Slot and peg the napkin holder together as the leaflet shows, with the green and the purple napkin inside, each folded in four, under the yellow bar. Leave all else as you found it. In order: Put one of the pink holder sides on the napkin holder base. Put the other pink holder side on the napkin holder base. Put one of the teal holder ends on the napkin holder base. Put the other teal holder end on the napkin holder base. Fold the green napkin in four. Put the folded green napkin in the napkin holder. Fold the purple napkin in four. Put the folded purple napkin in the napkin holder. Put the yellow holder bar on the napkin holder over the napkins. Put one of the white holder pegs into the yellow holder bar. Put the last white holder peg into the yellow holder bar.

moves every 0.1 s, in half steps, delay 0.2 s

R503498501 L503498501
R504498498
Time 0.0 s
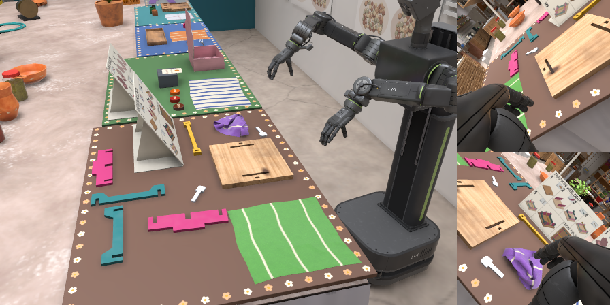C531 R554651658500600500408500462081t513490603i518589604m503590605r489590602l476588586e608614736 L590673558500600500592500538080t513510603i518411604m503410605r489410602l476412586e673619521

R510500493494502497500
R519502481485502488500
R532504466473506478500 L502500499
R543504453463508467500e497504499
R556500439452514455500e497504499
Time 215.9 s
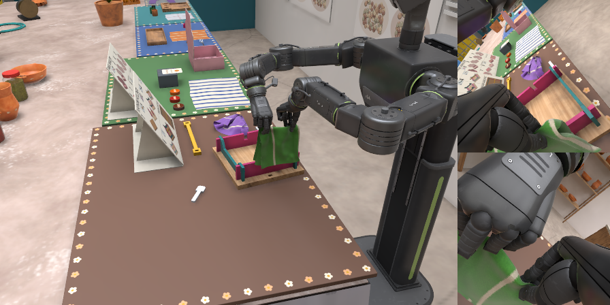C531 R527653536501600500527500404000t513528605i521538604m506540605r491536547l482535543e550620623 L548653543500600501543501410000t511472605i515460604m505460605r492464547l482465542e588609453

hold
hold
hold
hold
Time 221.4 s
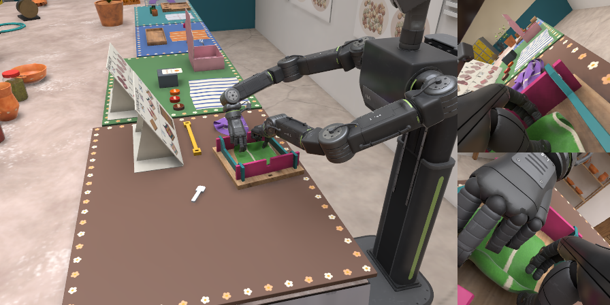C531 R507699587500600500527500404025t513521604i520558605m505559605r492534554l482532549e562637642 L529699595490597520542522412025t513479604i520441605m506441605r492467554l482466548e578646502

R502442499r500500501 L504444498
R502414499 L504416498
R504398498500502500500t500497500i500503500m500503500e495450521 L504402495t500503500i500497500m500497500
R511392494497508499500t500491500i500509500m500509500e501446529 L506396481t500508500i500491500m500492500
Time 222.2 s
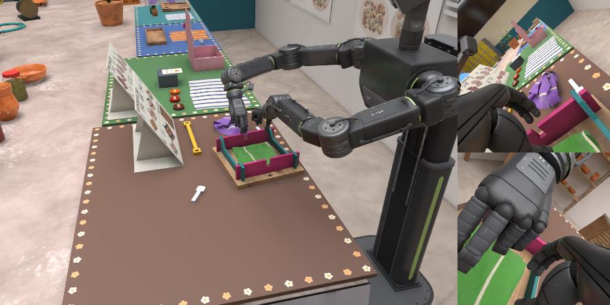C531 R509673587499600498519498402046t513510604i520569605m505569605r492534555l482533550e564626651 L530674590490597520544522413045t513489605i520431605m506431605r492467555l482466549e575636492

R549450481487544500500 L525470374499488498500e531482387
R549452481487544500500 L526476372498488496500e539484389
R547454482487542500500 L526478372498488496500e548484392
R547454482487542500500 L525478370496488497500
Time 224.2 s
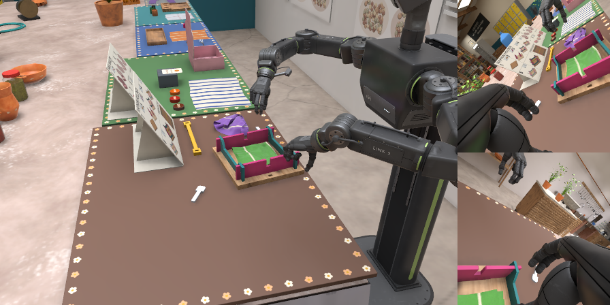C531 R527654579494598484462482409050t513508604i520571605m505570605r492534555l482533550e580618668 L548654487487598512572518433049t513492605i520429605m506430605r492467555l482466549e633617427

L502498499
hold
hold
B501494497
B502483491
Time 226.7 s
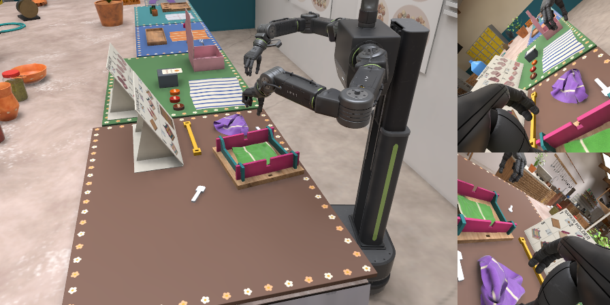C531 R524654677490598486440482422050t513508604i520571605m505570605r492534555l482533550e598618750 L519654582491598515552517417049t513492605i520429605m506430605r492467555l482466549e587617503

hold
hold
hold
hold
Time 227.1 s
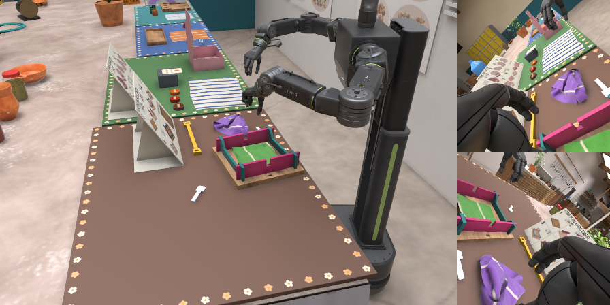C531 R524653677490598486440483422050t513508604i520571605m505570605r492534555l482533550e598617750 L520654582491598515552517417049t513492605i520429605m506430605r492467555l482466549e587617503

R497506495498508501500t500506500i500495500m500495500
R490516489495520503500t500511500i500489500m500489500
R482528482493530504500t500505500i500498500m500498500
R477534478491538505500t501511499i500495500m500496499r500500498l500501499
R475538474489542506500t500502500i500496500m500497500r500500501l501500500
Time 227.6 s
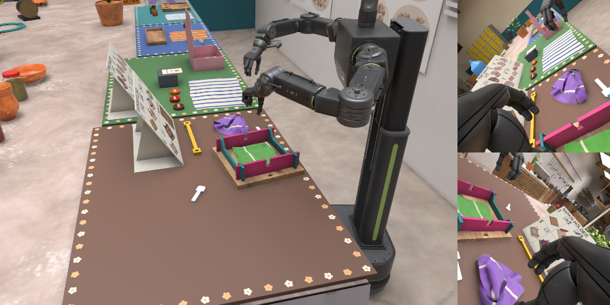C531 R523655677489598486437482425041t513513604i520566605m505566605r492534555l482533550e598618750 L520653582491598515552517417049t513492605i520429605m506430605r492467555l482466549e587617503

R475538474488544506500i500498500m500498500r500500501
R475538474488544506500t500509498i499494499m500494499r500500499l500500499
R475538474488544506500t499500500i500499500m500499500r500499500l500500501
R475538473488544508500t500508498i500495499m500496499r500500499l500500499
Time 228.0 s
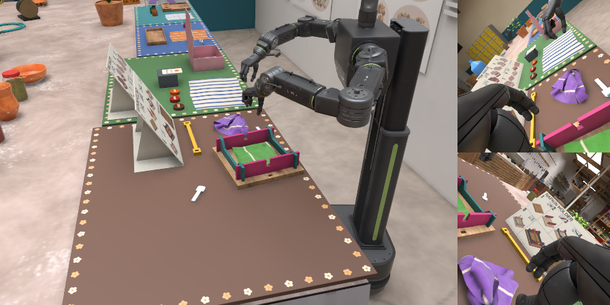C531 R517662672482597483419475446030t513519604i520561605m505561605r492534555l482533550e594623748 L519654582491598515552517417049t513492605i520429605m506430605r492467555l482466549e587617503

R475538473490544507500t500496501i501501500m500501501r500500501l500500501
R473538474490544507500
R473536474489544506500
R473538474488544506500
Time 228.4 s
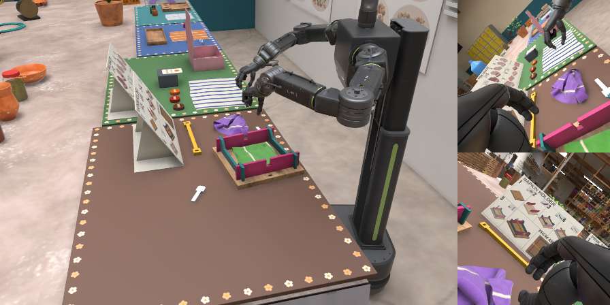C531 R513668668475595482410470467021t513524603i520557605m505558605r492534555l482533549e590630744 L520654582491598515552517417049t513492605i520429605m506430605r492467555l482466549e587617503

R473538474488546506500e468562451
R475540474490546507500e467560445
R475538473490546507500
R475540473490544507500
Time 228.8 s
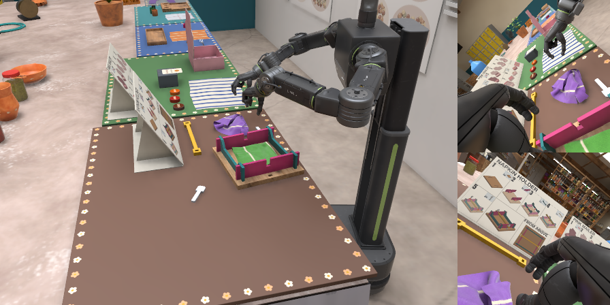C531 R507676663466593483406466498028t513520604i520559605m505560605r492534555l482533550e583643735 L520654582491598515552517417049t513492605i520429605m506430605r492467555l482466549e587617503

R475544474489544506500
R477554478491538505500
R484562481493532504500
R490566489495520503500
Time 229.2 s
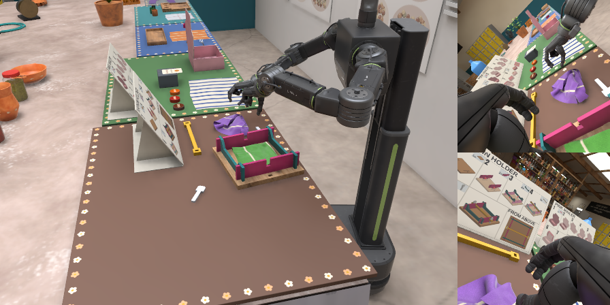C531 R502682659460591487409463521028t513520604i520559605m505560605r492534555l482533550e580651726 L519654582491598515552517417049t513492605i520429605m506430605r492467555l482466549e587617503

R497560495e502526474
R501540502
R504520503
hold
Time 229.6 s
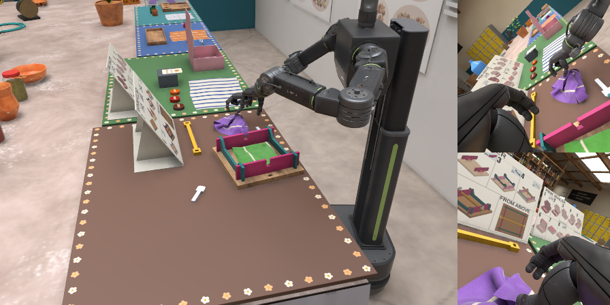C531 R500694656457590489414463535028t513520604i520559605m505560605r492534555l482533550e579659718 L519654582491598515552517417049t513492605i520429605m506430605r492467555l482466549e587617503

hold
hold
hold
R501498502
hold
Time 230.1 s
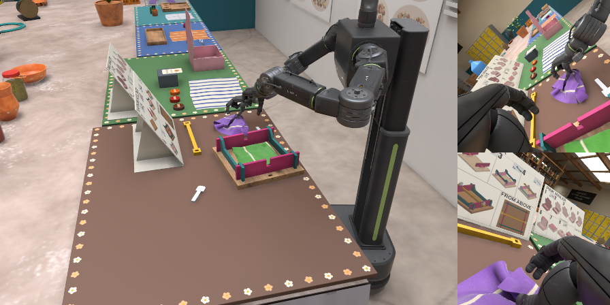C531 R500695657457590489414463535028t513520604i520559605m505560605r492534555l482533550e580659718 L519654582491598515552517417049t513492605i520429605m506430605r492467555l482466549e587617503

R499496503
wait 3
R496506497506502503500
R491514491511504508500
R486522489514504509500
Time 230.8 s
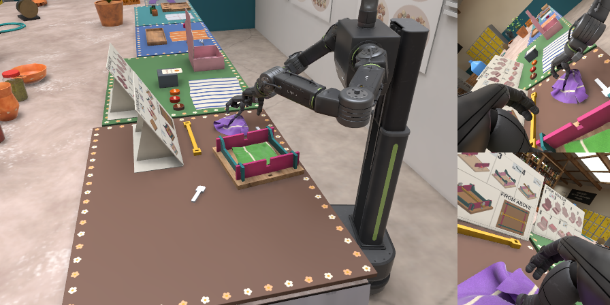C531 R499695657457590489414463535028t513520604i520559605m505560605r492534555l482533550e579659718 L519654582491598515552517417049t513492605i520429605m506430605r492467555l482466549e587617503

R483528489510502506500
R483530493506502503500
R483530498
R486528498
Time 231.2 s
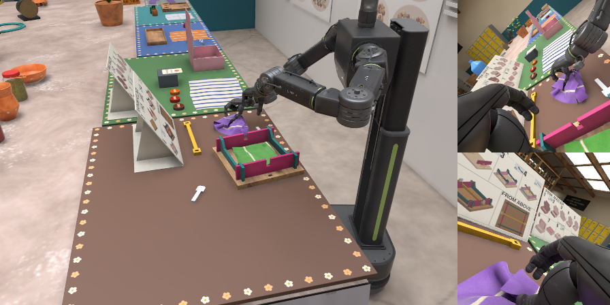C531 R497698655453588496416457534028t513520604i520559605m505560605r492534555l482533550e578661713 L519654582491598515552517417049t513492605i520429605m506430605r492467555l482466549e587617503

R487526500
hold
hold
R501500502
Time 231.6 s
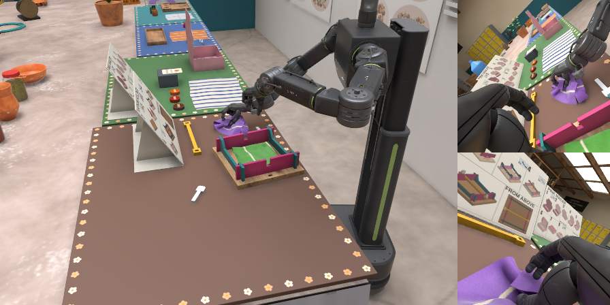C531 R493704655453588498417456534028t513520604i520559605m505560605r492534555l482533550e577663709 L520654582491598515552517417049t513492605i520429605m506430605r492467555l482466549e587617503

hold
Rt500505500i500496500m500495500
hold
Rt500505500m500494500
Rt500504500i500496500m500494500
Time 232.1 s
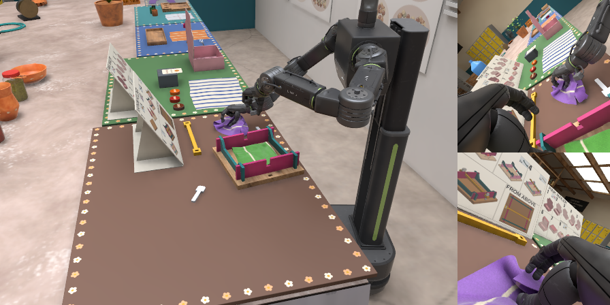C531 R493705655453588497417456534021t513523604i520557605m505556606r492534555l482533550e577663709 L520654582491598515552517417049t513492605i520429605m506430605r492467555l482466549e587617503

Rt500504500m500494500
Rt500504500i500496500m500494499
Rt500504500i500496500m500494499
Rt500504500i500496500m500495500
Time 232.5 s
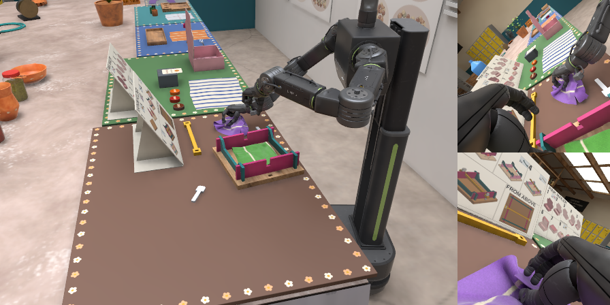C531 R493705655453588497417456534012t513527604i520553605m505550606r492534555l482533550e577663709 L520654582491598515552517417049t513492605i520429605m506430605r492467555l482466549e587617503

Rt500504500i500496500m500496500
Rt500504500i500496500m500495500
Rt500505500i500496500m500495500
Rt499505500i499495500m500495500
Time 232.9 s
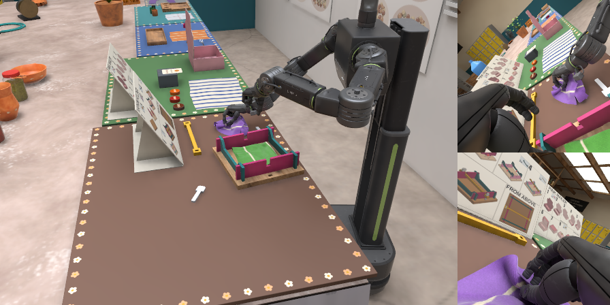C531 R493705655453588497417456534002t513531605i520548605m505544605r492534555l482533550e577663709 L519654582491598515552517417049t513492605i520429605m506430605r492467555l482466549e587617503

Rt499506500i499495500m500495499
Rt500508499i500495500
Rt500506499i500494499
Rt500507498i499496499
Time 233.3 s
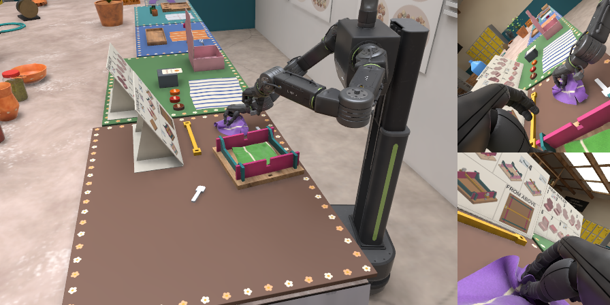C531 R493705655453588497417456534000t513532606i520544606m506542607r492534555l482533550e577663709 L519654582491598515552517417049t513492605i520429605m506430605r492467555l482466549e587617503

Rt501516495i498494498m499491496r500500499l500500499
Rt502524491i497491496m498487493r500500497l501500498
Rt502529487i496489494m497485491
Ri496489495l501500498
Rr500500498l501500498
